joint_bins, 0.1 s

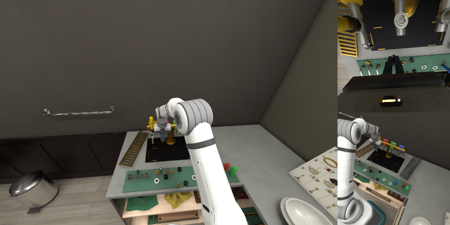R joints -28 38 86 0 56 15, 594 282 214, 0 0 -100, 22 -98 0, 8. Torso joints 552. Base. Camera 13 162 806, 84 11 -53, 13 -99 0

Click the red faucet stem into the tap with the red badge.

131 134 108 128 142 125 0 128 128 128 128
